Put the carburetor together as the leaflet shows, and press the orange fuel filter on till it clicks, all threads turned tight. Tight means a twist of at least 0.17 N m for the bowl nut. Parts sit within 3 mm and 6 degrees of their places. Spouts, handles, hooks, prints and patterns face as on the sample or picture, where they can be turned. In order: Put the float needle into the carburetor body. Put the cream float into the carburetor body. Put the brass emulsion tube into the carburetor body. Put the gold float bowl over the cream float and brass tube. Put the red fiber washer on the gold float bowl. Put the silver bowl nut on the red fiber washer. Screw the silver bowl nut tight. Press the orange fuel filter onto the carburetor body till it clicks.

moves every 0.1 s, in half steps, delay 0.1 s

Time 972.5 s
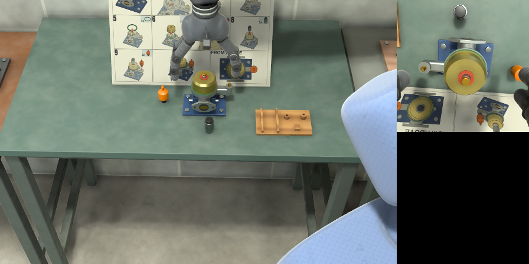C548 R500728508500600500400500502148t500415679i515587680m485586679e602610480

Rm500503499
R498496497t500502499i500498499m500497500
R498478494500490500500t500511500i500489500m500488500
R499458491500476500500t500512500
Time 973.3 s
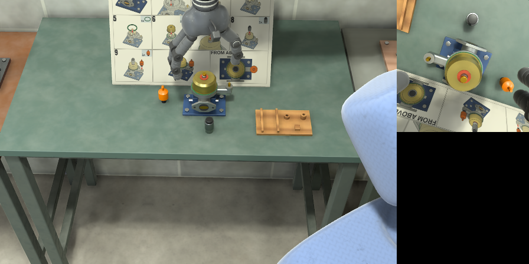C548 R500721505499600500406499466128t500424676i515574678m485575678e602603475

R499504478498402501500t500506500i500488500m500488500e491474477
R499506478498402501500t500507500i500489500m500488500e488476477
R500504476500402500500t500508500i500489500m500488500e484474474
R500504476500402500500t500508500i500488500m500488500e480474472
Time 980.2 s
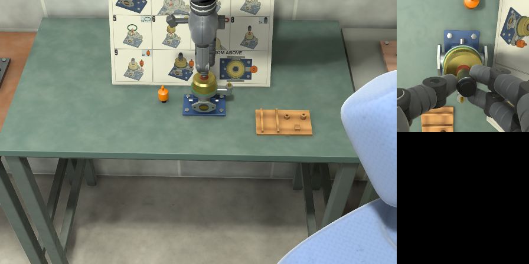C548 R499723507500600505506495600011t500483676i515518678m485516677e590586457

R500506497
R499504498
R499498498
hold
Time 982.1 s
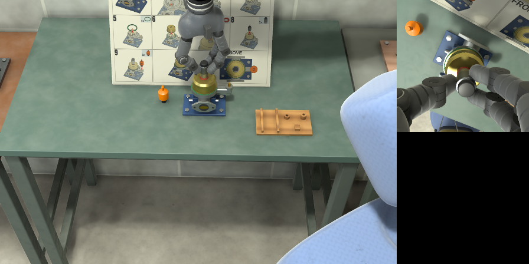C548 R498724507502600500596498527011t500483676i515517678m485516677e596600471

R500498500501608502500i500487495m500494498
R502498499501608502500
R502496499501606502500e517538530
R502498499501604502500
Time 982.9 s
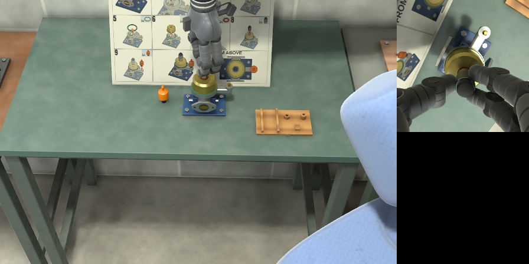C548 R499724509499600499532499405011t500482676i515516678m485515677e603615483

R505498497500604500500e506534518
R506498495500604500500
R505496494499602498500
R504498492499602498500
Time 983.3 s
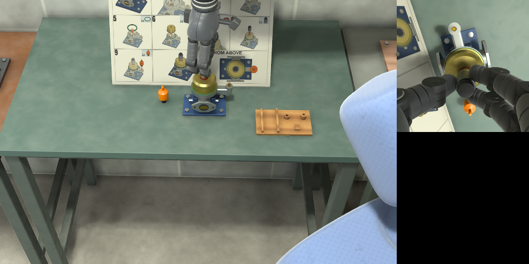C548 R499724509499600500458499409011t500482676i515516678m485516677e605621487

R503498493500600497500e498526514
R501498492502594499500e496500501
R500498493500592500500e495492496
R500498493500594500500
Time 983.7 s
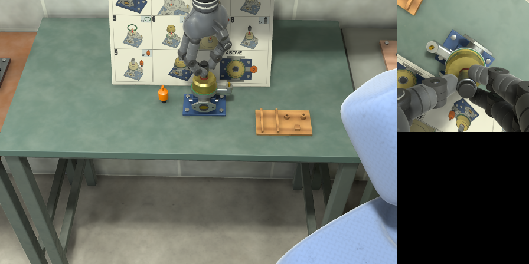C548 R500724508499600500409499459011t500483676i515515678m485518677e606625489

R500498493499598498500e495516506
R500498493499596498500e492494496
R498498494500592500500i500488495m500490497e495494496
R498498494500590500500
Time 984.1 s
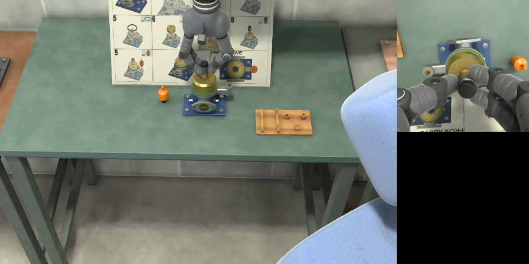C548 R500724507499600500406500534011t500484676i515516678m485518677e606624489

R499498496500590500500e497522510
R499498496499586498500e490496497
R499498496499556498500e491482491
hold
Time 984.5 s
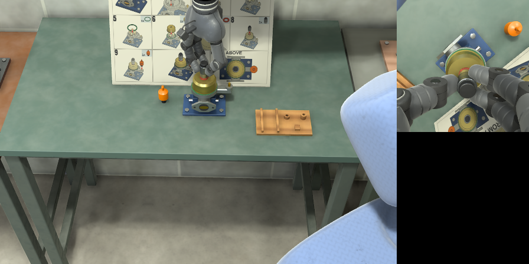C548 R500724507499600499443500582011t500484676i515516678m485519678e606624489

hold
hold
R499498498500500500500
hold
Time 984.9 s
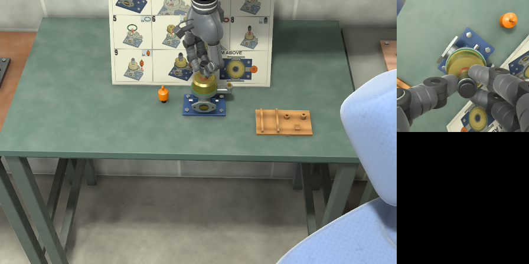C548 R499725507499600499447500585011t500484676i515516678m485518677e606624489

hold
hold
R500498497500494500500t500508497i500493497m500493498e495494496
R500498497502484499500t500501500i500499500m500499500e493478487
R500498497502462499500t500499500i500501500m500501500
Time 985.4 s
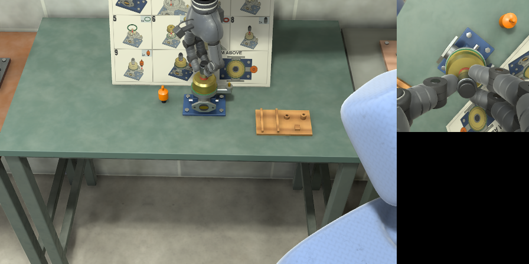C548 R499725507499600499445500584011t500484676i515516678m485518678e606623488

R500500500500438500500t500498500i500502500m500503500
R500500500500416500500t500497500i500503500m500503500e496482491
R500498500500402500500t500493500i500506500m500506500
R499496498500396500500t500493500i500506500m500504500e492470481
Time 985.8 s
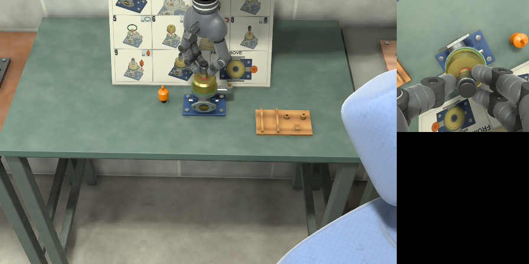C548 R500725507500600500409500541020t500479676i515521678m485523678e605617485

R498498501500396500500t500494500
R498496501500398500500i500502500e490472480
R498498501501398502500
R497498500501398502500e488470479
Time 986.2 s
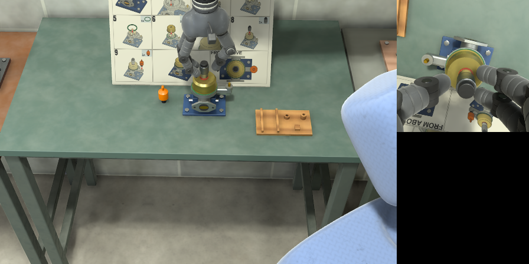C548 R500725508499600499405499468029t500474676i515525678m485525678e603611481

R497498500500398500500
R494496499500396500500
R494498499500394500500e481470474
R496498501501394502500
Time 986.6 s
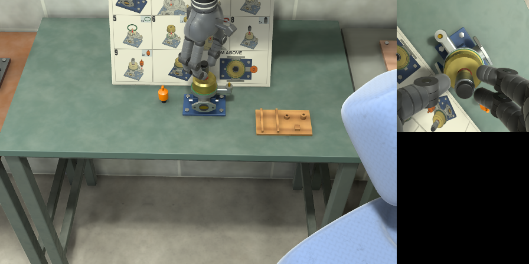C548 R499725508500600499453499412029t500473676i515525678m485525678e600604475

R496496498501394502500e478466469
R496496498500392500500
R496496498500392500500
R495498496501392502500e475472469
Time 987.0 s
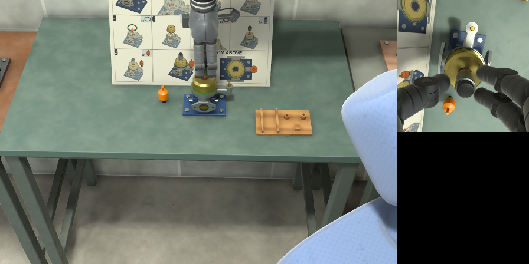C548 R499725509500600499528499404029t500473676i515525678m485525678e595596468

R498500497501392502500
R497498495501390502500
R497498495500388500500e469472461
R497496495500386500500
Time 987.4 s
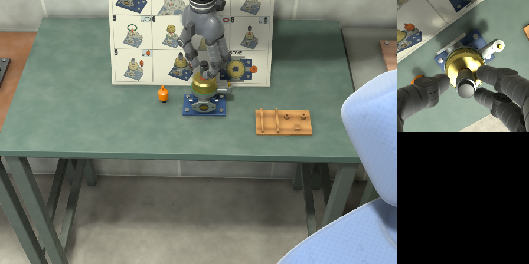C548 R498725508500600499588500453029t500473676i515525678m485525678e590589460

R498496494501388502500
R500498493501388502500
R501498494500388500500e464476457
R499498496500388500500
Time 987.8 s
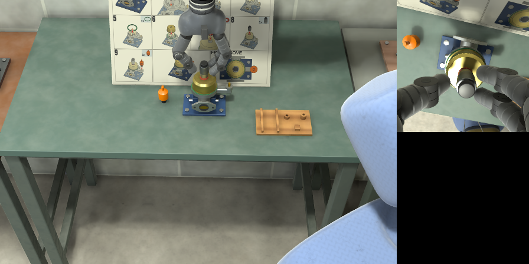C548 R498725507499600499597501523029t500473676i515525678m485525678e586585453

R499496496500392500500e473486473
R502498496501398502500e490496493
R503498498501402502500e500502503
R502498496500402500500e502506506
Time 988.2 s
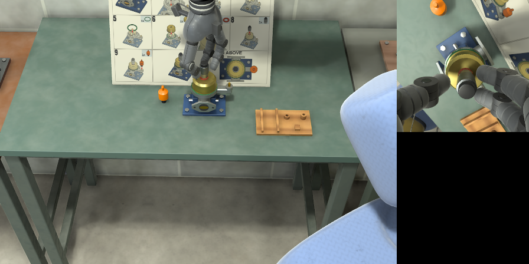C548 R498725507499600500554501584029t500473676i515525678m485525678e580581446

R501498494500416500500e499506506
R499498496500452500500
hold
hold
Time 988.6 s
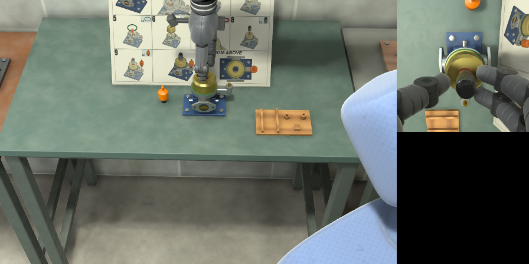C548 R499725507499600500509500600029t500473676i515525678m485525678e581580446

R499498498500506500500t500502500i500497500m500498500e504512516
R499498498500514500500t500510500i500495500m500490500e515518528
R499498498500538500500i500495500e532530551
R498496497500562500500t500504500i500495500m500495500
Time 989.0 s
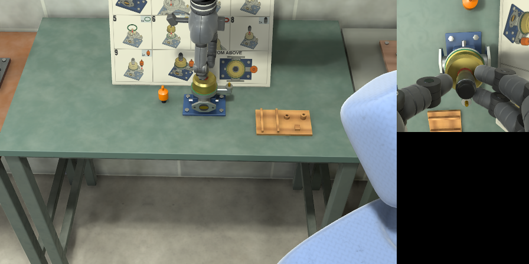C548 R499725507499600500517501599020t500479676i515522678m485520678e583582448

R496498498500586500500i500495500m500501500
R493498497502600499500t500501500i500499500m500499500
R494498499499608498500t500508497i500497498m500494498
R496496498499610498500t500513495i500492496m500489496
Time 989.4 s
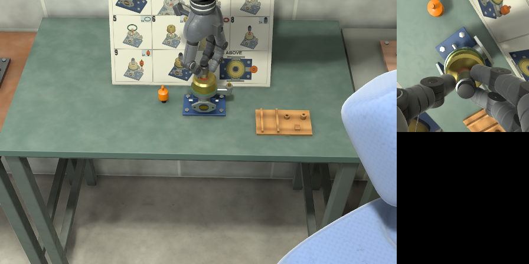C548 R498725507499600500579501562014t500482676i515519678m485519679e591589460

R498498501500610500500t500516493i500488495m500485494
R498498501502610499500t500515494
R500496500500610500500m500488496
R500496500500610500500i500490497
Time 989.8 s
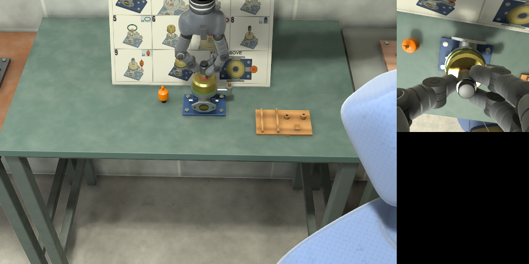C548 R498725508499600500600501497011t500483676i515517677m485517678e595595467

R500496500499610498500e510538535
R502496499499610498500
R500496497502608499500
R502496499502606499500e511538529
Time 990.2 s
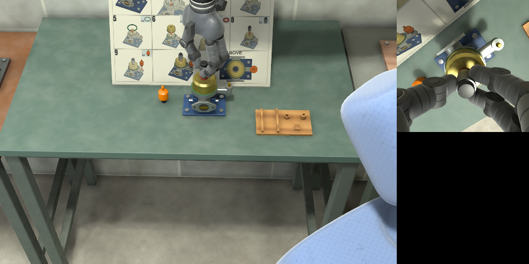C548 R498725509499600499568500426011t500483676i515517677m485516678e599603474

R502496496499604498500
R502496496499604498500t500514494i500492497m500490496
R502496496500604500500t500513494e509536526
R504496495500604500500t500513495i500493497m500491497
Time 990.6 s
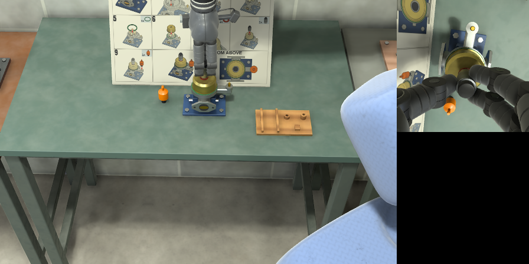C548 R499725509499600500498500400011t500483676i515517677m485516678e602610480

R503496493500604500500
R503496493499606498500e502536520
R501496492499604498500
R500496493499602498500
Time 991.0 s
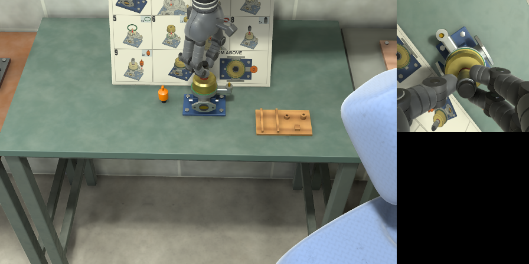C548 R500725509499600500430499428011t500483676i515517677m485516678e604617485

R501496492500600500500e502530516
R499496491500600500500t500512495
R499496491500598500500t500511495i500493497m500491496
R499496491499596498500e498528514
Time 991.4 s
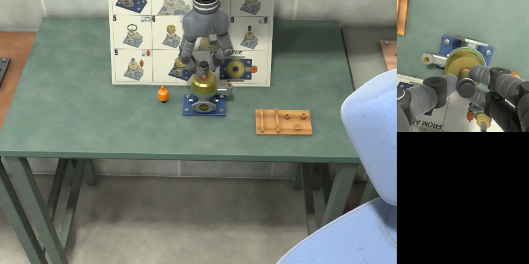C548 R500725508499600500400499502011t500483676i515518677m485517678e606625489

R497496492499592498500e494510505
R495496494500590500500e494492495
R495496494500588500500t500513495i500490497m500488496e496498498
R495496494500574500500t500514494
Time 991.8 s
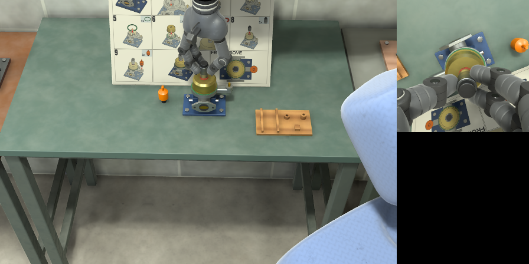C548 R500725507499600500417500556011t500484676i515518677m485517678e606625489

R497496495500542500500
R498496497500514500500
Rt500512495i500492497m500489496
Rt500508497i500495498m500492497
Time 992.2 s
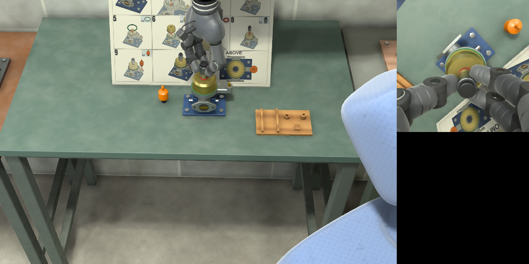C548 R500725507499600500435500576011t500484676i515518678m485517678e606626490

R498496497500498500500t500505498i500497499m500495498
R498496497500494500500t500501500i500499500m500499500e497490495
R498496497500480500500t500499500i500501500m500501500e494472485
R500496497500456500500t500498500i500502500m500503500
R500498497500432500500t500497500i500504500m500503500
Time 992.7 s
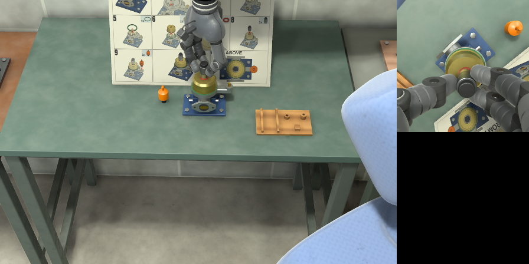C548 R500725507499600499428500569015t500482677i515519678m485519678e605621487

R500498500500414500500t500493500i500506500m500505500
R500500500500404500500t500493500i500506500m500506500
R500498500500400500500i500503500e492476486
R498496501501396502500m500502500
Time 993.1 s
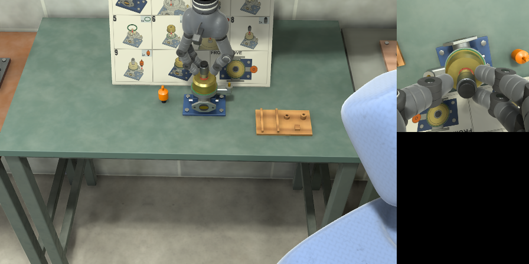C548 R500725508500600499403500523026t500476677i515524678m485524678e605619486

R498496501501396502500t500499500e490470483
R498498501500396500500
R496498501500396500500
R496498501500394500500e484472477
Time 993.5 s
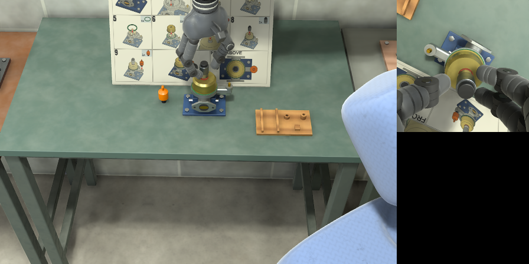C548 R500725508499600499413499450029t500474677i515525678m485526678e603612482

R497496500501396502500
R496496498501396502500e483466473
R496498498501394502500
R494498499500392500500
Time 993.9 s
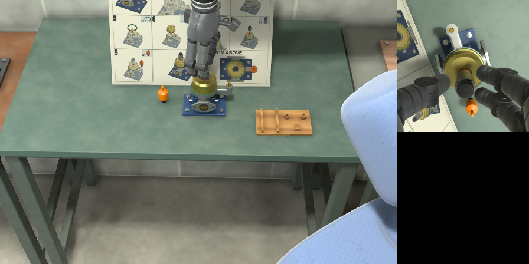C548 R499725509499600499481499402029t500473677i515525678m485526678e600603475

R495498496500390500500e476470470
R495496496501390502500
R497496495501390502500
R497498495501392502500e473468465
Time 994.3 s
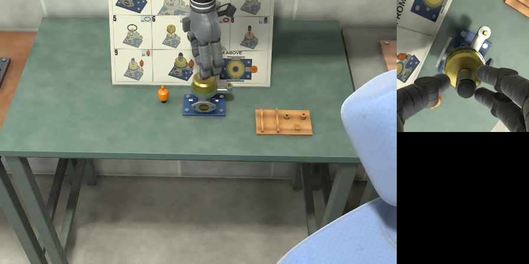C548 R498725508499600499556500417029t500473677i515525678m485526678e595596468

R497498495500390500500
R497496495502390499500
R498496494501390502500
R500498493501390502500
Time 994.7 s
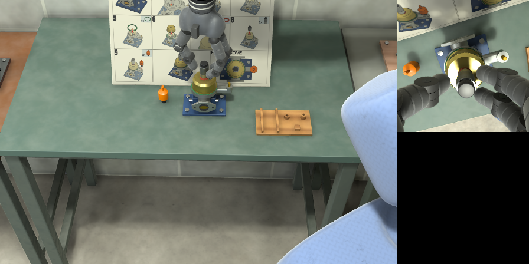C548 R498725508500600500598500482029t500473677i515525678m485526678e589589459

R501498494500392500500e470474462
R501498494500392500500
R499498496500390500500
R500498497500390500500
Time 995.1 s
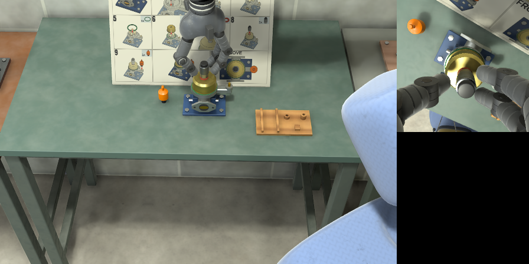C548 R498725507500600500582501557029t500473677i515525678m485526678e584583451

R502498496500394500500e476490473
R502498496500398500500e490498490
R502498496500420500500e498502501
R502498499500460500500
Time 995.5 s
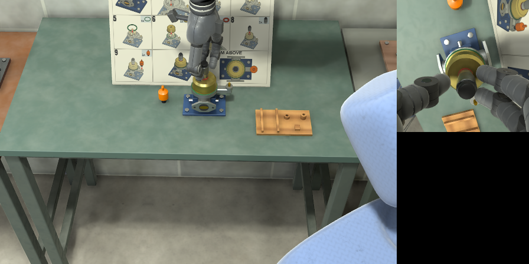C548 R499725507500600500520500598029t500473677i515525678m485526678e581581446

hold
hold
hold
R498496497500506500500t500505500i500492500m500494500e505510514
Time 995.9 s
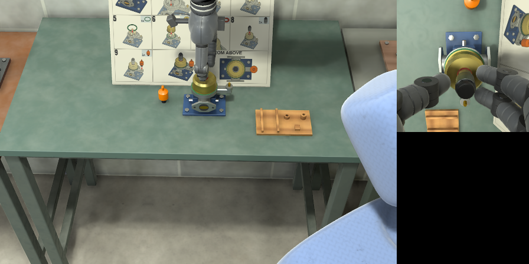C548 R499725507500600500511500599029t500473677i515525678m485526678e581581446

R498496497500514500500i500490500e514516527
R498498497500536500500t500505500i500495500m500494500e532528548
R498498497500560500500t500505500i500496500m500494500
R497498500500584500500t500505500i500500499
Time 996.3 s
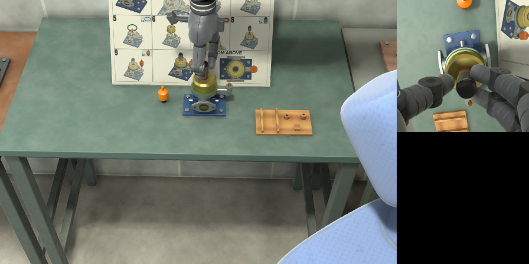C548 R499725507499600500529501596018t500479676i515519678m485520679e585583451

R496496498500600500500t500501499i500497499m500498499
R496498498500608500500t500506497i500493498m500495497
R496498501500610500500t500512494i500489496m500490495
R497498500499610498500t500514494i500488495m500489495
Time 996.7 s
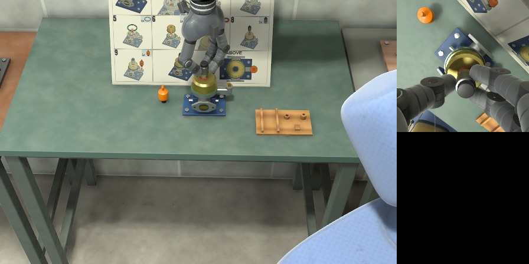C548 R498725508499600500590501544012t500482675i515516678m485517677e593591463

R497498500499610498500i500488496m500489496
R497496500502610499500
R499496498502610499500t500513495e513538535
R500496500500610500500
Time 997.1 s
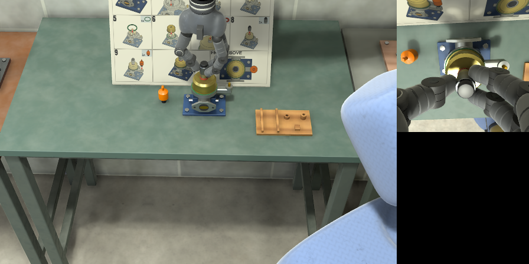C548 R498725508499600500597501477011t500482675i515516678m485516677e596597469

R500496500500610500500
R500498500500608500500e511540532
R502498499499606498500
R502496499499604498500
